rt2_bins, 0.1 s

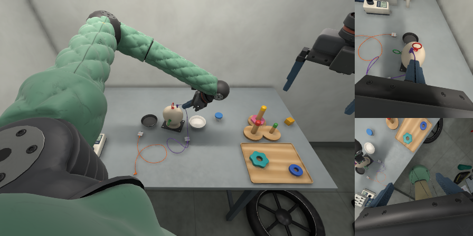R 543 13 537, 0 0 -100, 0 -100 0, 110. L 647 452 172, -28 69 -67, 93 38 0, 1. Camera 126 56 773, 52 45 -73, 65 -76 0

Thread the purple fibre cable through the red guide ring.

0 128 128 128 128 128 128 0 128 128 128 128 128 128 255
